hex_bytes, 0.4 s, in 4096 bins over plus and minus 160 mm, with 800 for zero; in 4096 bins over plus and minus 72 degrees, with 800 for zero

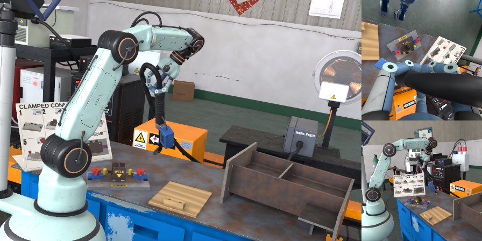R -81 294 1485, -54 84 -2, -67 -42 61, 0, tips 0 -8 133, 4 2 132, -6 1 132. Base. Camera 1624, 3 26 96, 99 -13 0

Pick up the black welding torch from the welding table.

800800800800800800EEB80080080080080080080080080075A786800
